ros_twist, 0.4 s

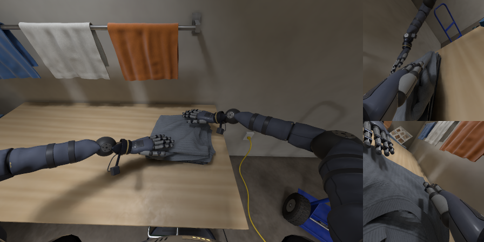R 607 -89 856, 16 30 -94, 46 82 34, 29, tips 56 104 74, 27 143 97, 4 153 102, -17 145 98, -40 122 85. L 422 126 854, 12 -32 -94, -34 88 -34, 30, tips 55 -104 74, 26 -144 97, 5 -153 102, -17 -145 97, -40 -123 85. Base. Head 0 46. Camera 131 0 1394, 70 0 -72, 0 -100 0

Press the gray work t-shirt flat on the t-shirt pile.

right_twist: {linear: {x: 0.000, y: 0.001, z: -0.049}, angular: {x: 0.00, y: 0.00, z: 0.00}}
right_gripper: {position: 0.029}
right_thumb: {thumb_x: 0.000, thumb_y: 0.000, thumb_z: 0.000}
right_index: {index_x: 0.000, index_y: 0.000, index_z: 0.000}
right_middle: {middle_x: 0.000, middle_y: 0.000, middle_z: 0.000}
right_ring: {ring_x: 0.000, ring_y: 0.000, ring_z: 0.000}
right_little: {little_x: 0.000, little_y: 0.000, little_z: 0.000}
left_twist: {linear: {x: -0.001, y: 0.000, z: -0.046}, angular: {x: 0.00, y: 0.00, z: 0.00}}
left_gripper: {position: 0.029}
left_thumb: {thumb_x: 0.000, thumb_y: 0.000, thumb_z: 0.000}
left_index: {index_x: 0.000, index_y: 0.000, index_z: 0.000}
left_middle: {middle_x: 0.000, middle_y: 0.000, middle_z: 0.000}
left_ring: {ring_x: 0.000, ring_y: 0.000, ring_z: 0.000}
left_little: {little_x: 0.000, little_y: 0.000, little_z: 0.000}
cmd_vel: {linear: {x: 0.000, y: 0.000}, angular: {z: 0.000}}
head: {pan: 0.00, tilt: 0.00}
